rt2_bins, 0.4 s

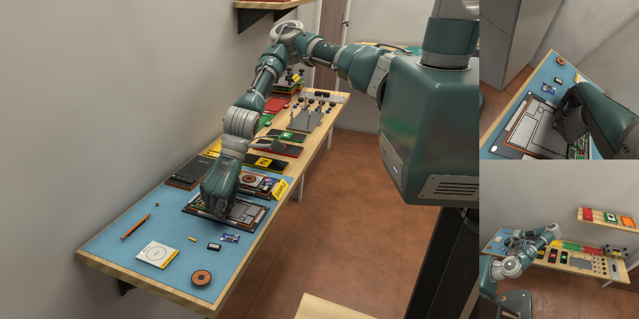R 426 -54 818, 1 -1 -100, 40 92 0, 0, tips 17 39 106, 19 54 108, 6 44 74, -10 40 66, -21 39 59. Base. Camera 332 595 1325, 8 -87 -48, -100 -9 0

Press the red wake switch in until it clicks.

0 130 125 124 128 128 128 255 128 131 126 128 124 126 128 128 126 128 128 126 128 128 126 128 128 128
